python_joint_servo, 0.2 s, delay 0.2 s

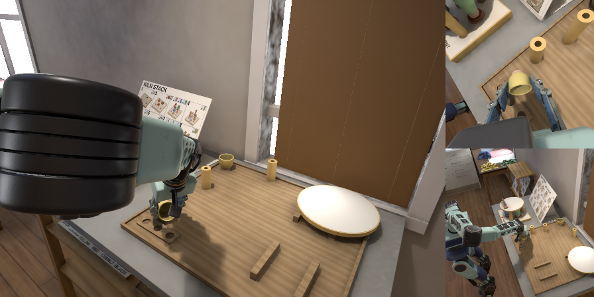R joints 77 83 64 115 -74 38 -40, 473 -55 48, 22 45 -87, 89 -45 0, 54. Torso joints 427. Base. Camera 52 -542 539, 73 52 -44, 59 -81 2
arm.servo_j([1.343, 1.457, 1.118, 2.001, -1.294, 0.668, -0.689])
arm.gripper.move(0.054)
torso.move(0.427)
base.move(0.000, 0.000, 0.000)

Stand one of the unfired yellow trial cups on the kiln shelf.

arm.servo_j([1.346, 1.429, 1.137, 2.018, -1.276, 0.675, -0.678])
arm.gripper.move(0.038)
